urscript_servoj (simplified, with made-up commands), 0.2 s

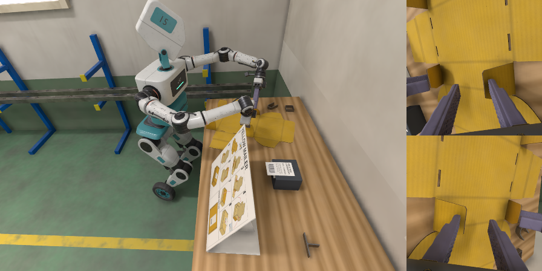R joints 91 28 -81 62 -64 77 -145, 594 -65 84, 1 59 -81, 3 81 59, 50. L joints 100 28 -100 58 -47 74 -156, 597 86 85, -1 -59 -81, 1 81 -59, 51. Torso joints 237. Base. Camera 722 -1038 820, -30 70 -65, 94 34 -7
right: servoj([1.5812, 0.4867, -1.4072, 1.0898, -1.1255, 1.3502, -2.5305])
right: rq_move(156)
left: servoj([1.7497, 0.4886, -1.7447, 1.0205, -0.8260, 1.2893, -2.7197])
left: rq_move(154)
set_torso([0.237])
set_base([0.000, 0.000, 0.0000])

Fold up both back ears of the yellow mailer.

right: servoj([1.5837, 0.4417, -1.4369, 1.0812, -1.1648, 1.3377, -2.5001])
left: servoj([1.7493, 0.4505, -1.7685, 1.0331, -0.8649, 1.2583, -2.6826])
set_base([0.000, 0.000, 0.0004])
